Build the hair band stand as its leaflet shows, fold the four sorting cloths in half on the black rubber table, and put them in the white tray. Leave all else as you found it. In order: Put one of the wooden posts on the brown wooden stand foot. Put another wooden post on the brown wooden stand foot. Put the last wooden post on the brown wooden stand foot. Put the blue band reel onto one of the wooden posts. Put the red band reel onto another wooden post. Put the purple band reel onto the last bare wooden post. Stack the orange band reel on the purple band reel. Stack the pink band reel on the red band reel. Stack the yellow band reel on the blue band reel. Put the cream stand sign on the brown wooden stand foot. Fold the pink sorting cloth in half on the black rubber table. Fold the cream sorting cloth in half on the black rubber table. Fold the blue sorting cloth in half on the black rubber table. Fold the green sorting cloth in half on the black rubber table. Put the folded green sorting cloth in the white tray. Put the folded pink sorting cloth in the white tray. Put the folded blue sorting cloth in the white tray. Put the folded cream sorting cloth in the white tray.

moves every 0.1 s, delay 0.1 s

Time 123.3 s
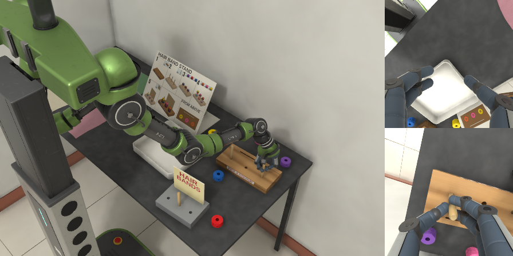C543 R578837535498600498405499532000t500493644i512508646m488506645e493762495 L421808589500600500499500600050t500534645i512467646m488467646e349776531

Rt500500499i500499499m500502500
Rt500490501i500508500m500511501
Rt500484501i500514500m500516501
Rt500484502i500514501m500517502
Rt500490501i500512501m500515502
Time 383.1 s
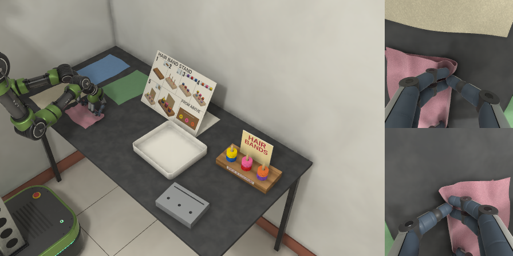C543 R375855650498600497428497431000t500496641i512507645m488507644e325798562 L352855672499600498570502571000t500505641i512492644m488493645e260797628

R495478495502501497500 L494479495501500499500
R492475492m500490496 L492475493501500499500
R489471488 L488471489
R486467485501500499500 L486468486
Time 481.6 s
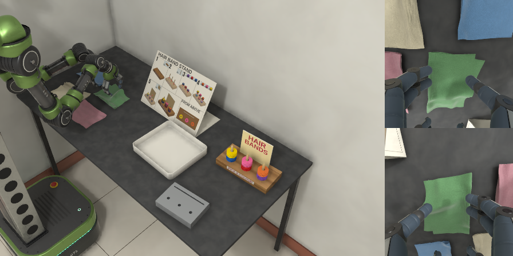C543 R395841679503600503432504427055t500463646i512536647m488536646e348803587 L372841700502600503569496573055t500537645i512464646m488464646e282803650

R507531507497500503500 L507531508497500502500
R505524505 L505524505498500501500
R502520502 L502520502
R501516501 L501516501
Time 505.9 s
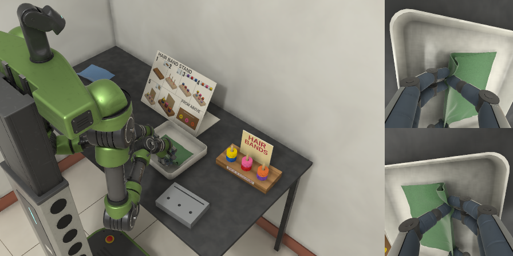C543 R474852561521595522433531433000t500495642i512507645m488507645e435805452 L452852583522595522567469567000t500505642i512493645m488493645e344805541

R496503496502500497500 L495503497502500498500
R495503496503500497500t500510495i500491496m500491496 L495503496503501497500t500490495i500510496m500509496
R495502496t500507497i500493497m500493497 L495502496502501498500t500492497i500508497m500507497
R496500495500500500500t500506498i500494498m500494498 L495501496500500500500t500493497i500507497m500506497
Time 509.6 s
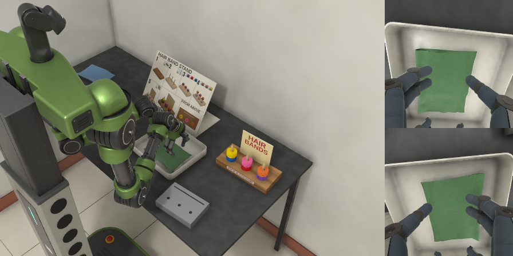C543 R482842571500600500429500429055t500463646i512536647m488535647e441806479 L460842593500600500571500571055t500537646i512464646m488464646e369806549

R495526495499500501500 L495527495
R496525495 L496525495
R497522496 L497522496
R497519497 L498518497
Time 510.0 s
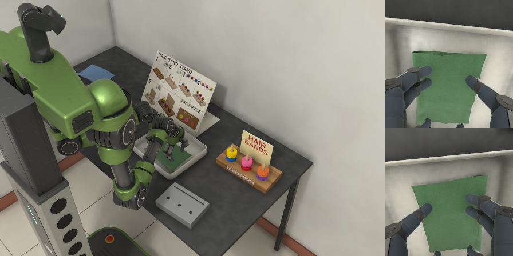C543 R480850569499600499429499429055t500463646i512536647m488535647e441806477 L459850591499600499571501571055t500537646i512464646m488464646e367806548

R498515498500500500500 L498515498
R499512499 L499512499
R499508500 L499509500
R500505500 L499505500
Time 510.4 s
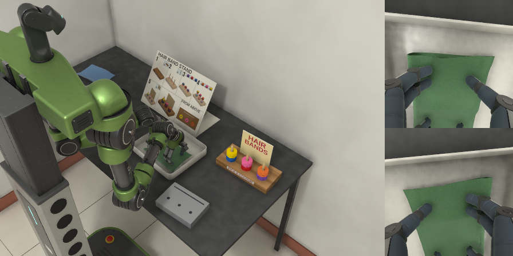C543 R480855569499600499429498429055t500463646i512536647m488535647e440806475 L458855591499600499571502571055t500537646i512464646m488464646e366806547

R499503499
L499501499
hold
hold
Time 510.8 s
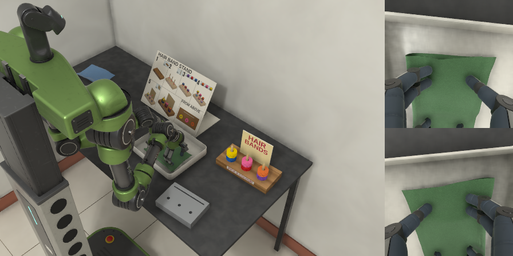C543 R480856569499600499429499429055t500463646i512536647m488535647e440806475 L458856591499600499571501571055t500537646i512464646m488464646e366806547

R500501500 L500501500
R501501501 L501501501t500501500
R502501502 L501501502
R502501502t500499500 L502501502
R502501502 L502501502
R502501502 L502501502
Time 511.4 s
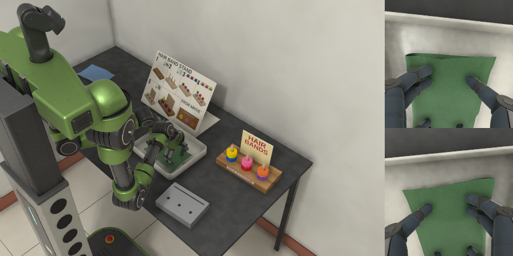C543 R480856569499600499429499429055t500464645i512536647m488535647e441806476 L459856591499600499571501571055t500537645i512464646m488464646e367806548

R502501502t500498500 L502501502
R502501502 L502501502
R502501502t500498500 L502501502
R503501502 L502500502t500502500
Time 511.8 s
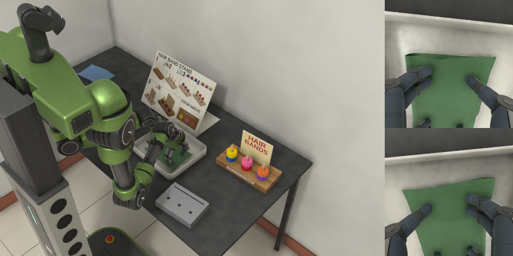C543 R481856570499600499429499429055t500463645i512536647m488536647e441806477 L459856592499600499571501571055t500536645i512464646m488464646e367806548

L502500502
R502501502 L502501502
R502501501t500498501 L502501502i500500501
R502501502 L502500502
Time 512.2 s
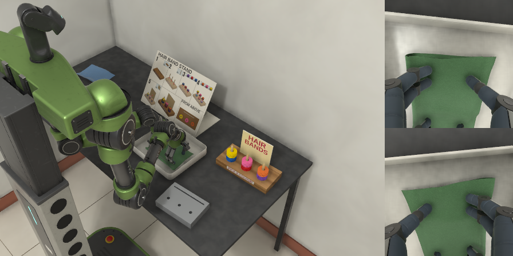C543 R482856571499600499429499429056t500463645i512536647m488536647e441806478 L460856593499600499571501571056t500537645i512464646m488464646e368806548

R503501502 L502500502
L502501502t500501501
R503501502 L502501502t500501501
L502501502
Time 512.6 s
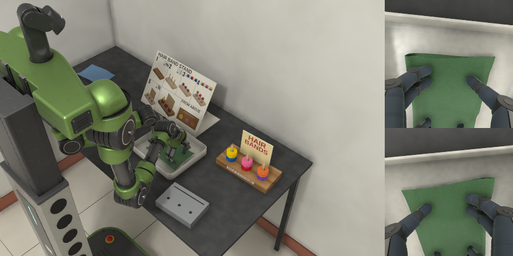C543 R483856572499600499429499429056t500463646i512536647m488536647e442806479 L461856593499600499571501571057t500538645i512463647m488464646e369806549

R502501502t500499500
R502501502 L502501502
L501501501i500501499
hold
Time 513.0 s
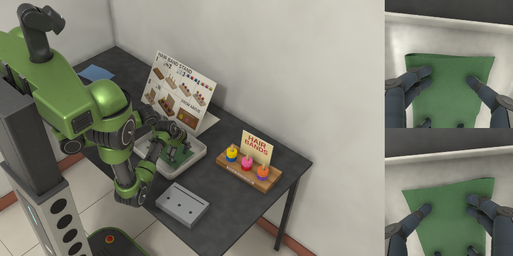C543 R483856572499600499429499429056t500463646i512536647m488536647e442806479 L461856594499600499571501571056t500537646i512463647m488464646e370806549

Lt500501500
R500501499
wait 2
R500498499 L500497500
R499494499 L499493500t500501500
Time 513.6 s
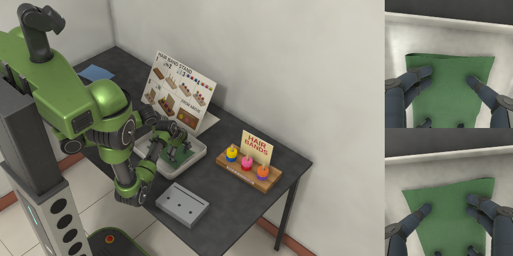C543 R484856573499600499429499429056t500463645i512536647m488536647e442806480 L462856594499600499571501571056t500537646i512464646m488464646e370805549

R499488499 L499487499
R498482498t500503500i500498500m500498500 L498482498499499500500t500497499i500502500m500503500
R496478496499499501500t500508499i500494499m500494499 L496479496499499501500t500495499i500504500m500504500
R494478493t500503500i500497500m500497500 L493477493499499501500t500497500i500503500m500503500
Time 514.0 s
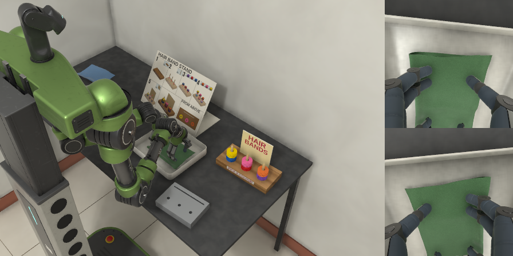C543 R484853572499600499429498429055t500463646i512535647m488535647e442806480 L462853594499600499570502571054t500537645i512465646m488465646e370806549

R491478491499499501500t500501500i500499500m500499500 L491477490499499501500t500495500i500505500m500504500
R489478488499498501500t500505499i500496500m500496500 L488478487498498501500t500497500i500502500
R487478486498498502500t500503500i500497500m500497500 L486478485t500490498i500507499m500507499
R487478486498498502500t500505500i500495500m500495500 L485479484498498502500t500496500i500505500m500505500
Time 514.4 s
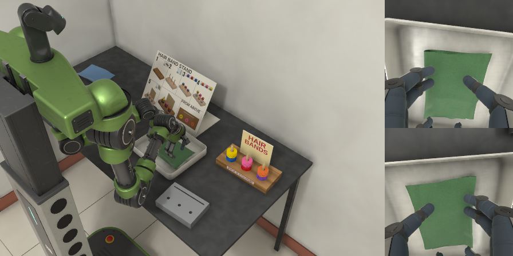C543 R481846570498600498430497428045t500468645i512531646m488531646e442806479 L459846591498600497569503572045t500532645i512469646m488469646e369806549

R489481488t500504500i500496500m500496500 L487482486t500496500m500504500
R491485490499499501500t500504500i500496500m500496500 L490485489t500498502i500504501m500504501
R494491493t500501500i500499500m500499500 L493491493499499501500t500497500i500502500m500502500
R496495496t500506499i500496499m500496499 Lt500490497i500507498m500508498
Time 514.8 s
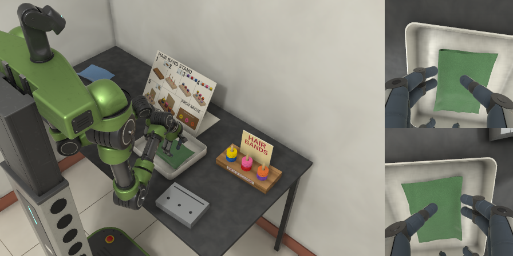C543 R478840566496600496432495427036t500473645i512527646m488526646e441806477 L455840587497600496568505573035t500526645i512474647m488474647e367806548

Rt500502500i500498500m500498500 L498498498t500497499i500503499m500503499
Rt500505499i500496499m500496499 Lt500501501i500500501m500500501
Rt500499501i500499501m500499501
Rt500505499i500496500m500496500 Lt500503501m500498501
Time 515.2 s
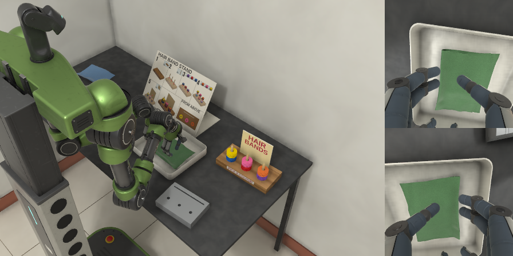C543 R477840565496600496432494427030t500477645i512524646m488523646e441806476 L454839587496600495568506573028t500523645i512477646m488477646e367806547

Rt500498501i500500501m500501501 B500501500
B500504500
B500511500
Ri500501500 B499520500
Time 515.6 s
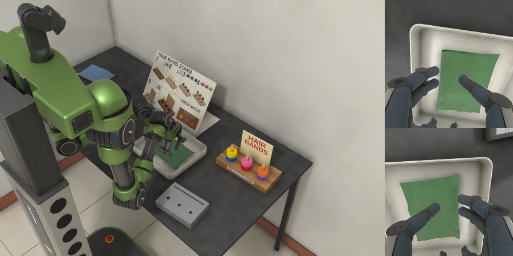C543 R477840566496600496432494427030t500476645i512523647m488523647e440806477 L454839587496600495568506573031t500525645i512476647m488476647e366806548

B499529501
B499537501
B498544501
B498550501
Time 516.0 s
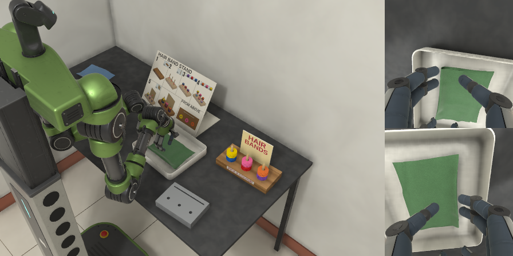C543 R466839575496600496432494427031t500475645i512524647m488524647e432806484 L444839596496600495568506573032t500525645i512476647m488476647e358806555

B498555501
B498560501
B498564501
B498568501
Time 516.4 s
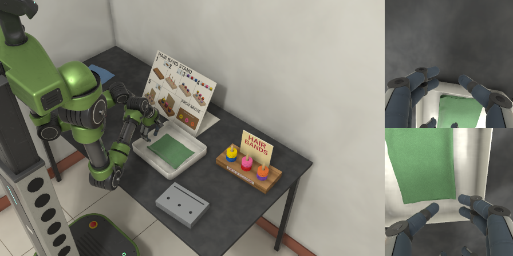C543 R448840591496600496432494427031t500475645i512524647m488524647e414806500 L425839612496600495567506574032t500525645i512476647m488476647e340806570

B497570501
B497572501
B497572502
B498571502
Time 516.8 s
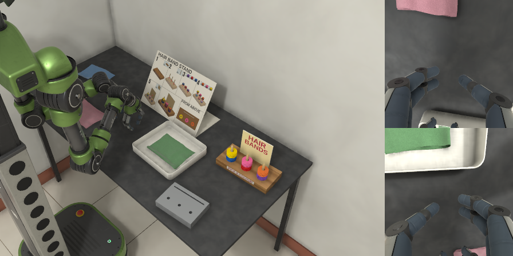C543 R425839612496600496432494427031t500475645i512524647m488524647e392806519 L402839633496600495567506574032t500525645i512476647m488476647e317806590

B498569501
B498566501
B497563501
B497558501
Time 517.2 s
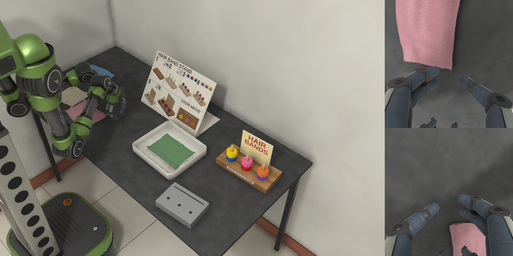C543 R402840631496600496433494426031t500475645i512524647m488524647e369806539 L379840652496600495567506574032t500525645i512476647m488476647e295806609

B498553501
B499546501
B499540501
B499532501
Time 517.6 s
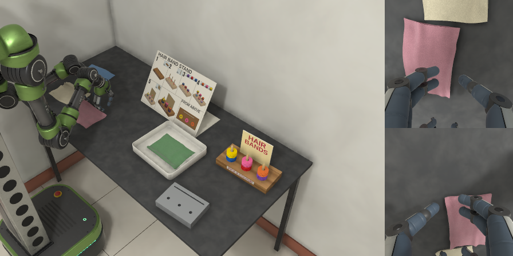C543 R385839646496600496433494426031t500475645i512524647m488524647e352806554 L362839667497600495567506574032t500525645i512476647m488476647e277806624

B499524500
B499516500
B499508500
hold
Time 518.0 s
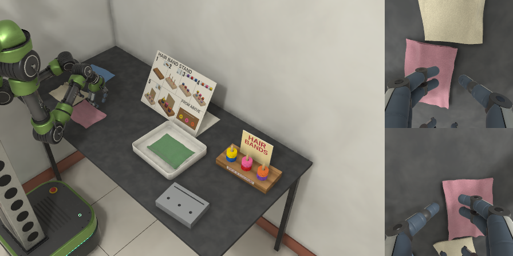C543 R378839652496600496433494426031t500475645i512524647m488524647e343806561 L355839673496600495567506574032t500525645i512476647m488476647e268806632

hold
hold
hold
hold
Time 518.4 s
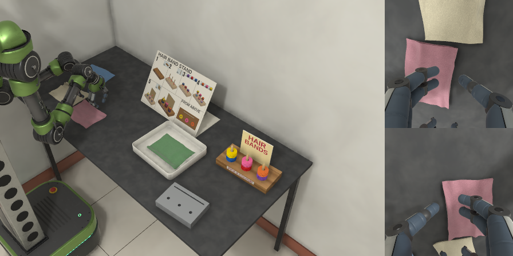C543 R378840651496600496433494426031t500475645i512524647m488524647e343806562 L355839672496600495567506574032t500525645i512476647m488476647e268806632

R498503500501500499500 L498503500501500499500
R498508501t500501500m500499500 L499508501i500501500m500501500
R498517502503500497500t500504499i500497499m500497499 L499517502503501497500t500496499i500504499m500504499
R498524504504500496500t500502500i500498500m500498500 L499524504505501496500t500498500i500503500m500502500
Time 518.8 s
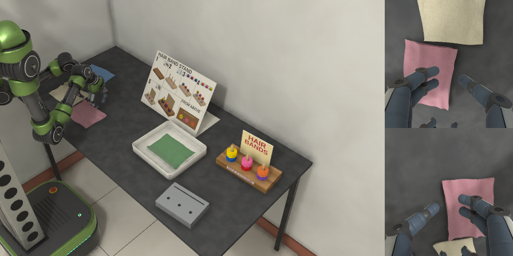C543 R378841652497600497433495426031t500476645i512524647m488524647e343806561 L355841673497600496567505574031t500525645i512476647m488476647e267806631

R498528504505501495500t500506498i500495499m500495499 L499528505506501495500t500494499i500505499m500505499
R497527503506501495500t500499500i500501500m500501500 L498527504506501495500t500501500i500501500m500500501
R498523502t500499500i500500501m500500501 L499523503t500501500i500499500
R498519502t500498501i500501501m500501501 L499520502t500502501m500499500
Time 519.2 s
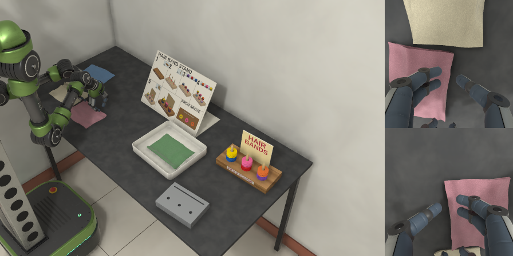C543 R377849653502600502432502426025t500479644i512521646m488521646e342806558 L355849674502600502568498574024t500521645i512480646m488480647e263806630

R499516501 L500516501i500499500
R499514501 L499514501
R499512500 L500511500
R499510499 L499510500m500499500
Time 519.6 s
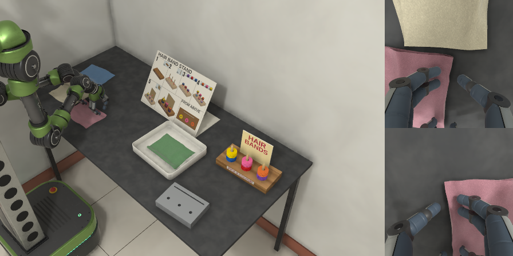C543 R377855654503600503432504427027t500477645i512521647m488522647e341806556 L355855675503600503568496573027t500523646i512479646m488479646e261806629

R499507499 L500507499
R500504499 L499505499
R500502500
hold
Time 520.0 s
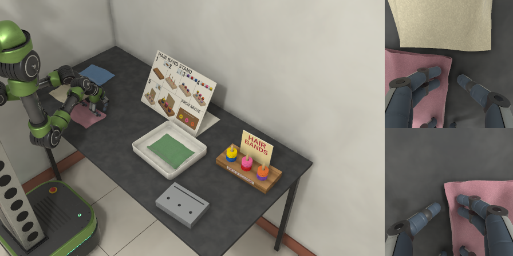C543 R377857654503600503432504427027t500477645i512521647m488521647e341806556 L355857675503600503568496573027t500523646i512479646m488478646e261806629

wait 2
R499501499m500500499 L499500499i500499501
R498501498 L498500498
R498501497
R497501496 L497500497i500498501m500500501
R497500496i500501500 L497500497i500497501
